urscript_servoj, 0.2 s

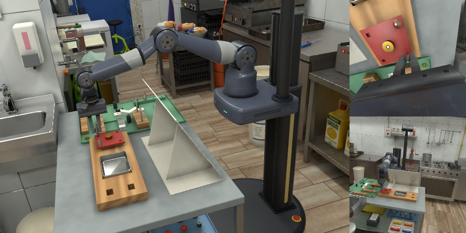R joints -3 75 26 0 79 -88, 729 39 946, 0 0 -100, 100 2 0, 17. Torso joints 585. Base. Camera 713 1295 1556, -22 -87 -43, -95 28 -8
servoj([-0.0581, 1.3100, 0.4496, -0.0006, 1.3811, -1.5316])
rq_move(216)
set_torso([0.585])
set_base([0.000, 0.000, 0.0000])

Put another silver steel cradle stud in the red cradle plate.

servoj([-0.0610, 1.3064, 0.4661, -0.0073, 1.3626, -1.5361])
rq_move(232)
set_base([0.000, 0.000, -0.0004])
